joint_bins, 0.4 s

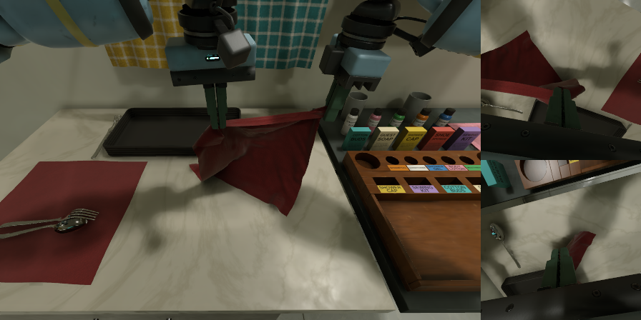R joints 142 32 -91 83 108 -98 -37, 570 -171 991, -1 7 -100, -100 1 1, 2. L joints 143 15 -85 83 -72 101 -101, 520 38 1010, 0 -1 -100, -16 99 -1, 2. Torso joints 304. Base. Head 0 45. Camera 227 0 1207, 71 0 -71, 0 -100 0

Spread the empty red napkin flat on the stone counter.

145 120 132 111 139 111 125 0 141 118 136 88 131 150 87 0 128 128 128 128 128 128
